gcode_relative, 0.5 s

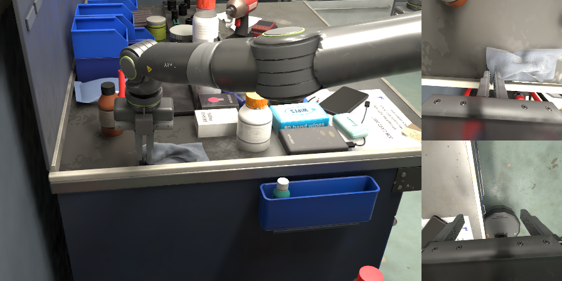R 596 65 992, 0 0 -100, 0 -100 0, 110. L 283 791 933, 7 4 -100, -4 -100 -4, 7. Camera -534 794 1496, 82 -14 -55, -15 -99 3

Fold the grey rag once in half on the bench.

T1 G91 G1 X-0.1 Y-0.4 Z0.0
T2 G91 G1 X-2.5 Y-1.6 Z-16.4 A-2.1 B0.7 C3.7 S6.2
